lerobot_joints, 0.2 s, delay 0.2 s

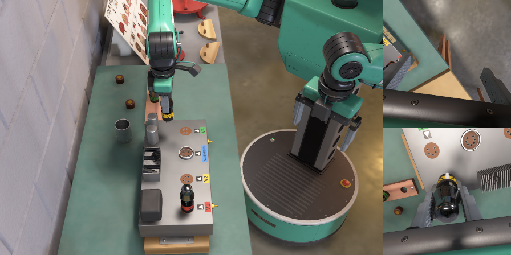R joints 117 38 -110 88 -68 89 -84, 637 -227 261, -1 0 -100, 77 64 0, 38. L joints 127 37 -101 84 -62 105 -132, 590 220 422, 0 0 -100, 0 100 0, 110. Torso joints 549. Base. Camera 1235 416 1094, -51 -46 -73, -67 74 -1
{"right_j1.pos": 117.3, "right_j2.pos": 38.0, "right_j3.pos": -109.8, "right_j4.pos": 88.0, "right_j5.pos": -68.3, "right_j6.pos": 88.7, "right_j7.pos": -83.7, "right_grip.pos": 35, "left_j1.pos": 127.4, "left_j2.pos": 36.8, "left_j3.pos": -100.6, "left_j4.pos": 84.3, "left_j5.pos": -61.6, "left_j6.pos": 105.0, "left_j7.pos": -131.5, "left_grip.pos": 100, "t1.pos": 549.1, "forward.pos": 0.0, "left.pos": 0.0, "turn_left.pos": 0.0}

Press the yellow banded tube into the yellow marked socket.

{"right_j1.pos": 112.4, "right_j2.pos": 25.3, "right_j3.pos": -108.7, "right_j4.pos": 76.6, "right_j5.pos": -68.1, "right_j6.pos": 86.4, "right_j7.pos": -91.4, "right_grip.pos": 26, "left_j1.pos": 127.4, "left_j2.pos": 36.8, "left_j3.pos": -100.5, "left_j4.pos": 84.2, "left_j5.pos": -61.5, "left_j6.pos": 105.1, "left_j7.pos": -131.5, "left_grip.pos": 100, "t1.pos": 548.2, "forward.pos": 0.0, "left.pos": -0.1, "turn_left.pos": 0.0}
